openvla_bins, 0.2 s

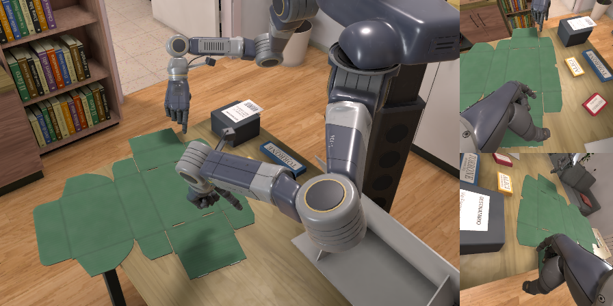R -143 -104 1439, 1 67 75, -1 75 -67, 49, tips 15 3 124, 16 90 125, 6 44 74, -10 40 66, -21 39 60. L -10 116 1077, 56 61 57, 62 16 -77, 49, tips 15 -3 124, 15 -90 125, 6 -44 74, -10 -40 66, -21 -39 60. Base. Camera 903, -1 -76 -65

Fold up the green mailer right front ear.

128 128 128 128 128 128 129 128 128 128 128 128 128 128 128 128 128 128 128 128 128 128 150 152 134 141 110 134 130 128 128 128 128 128 128 128 128 128 128 128 128 128 128 128 128 128 128
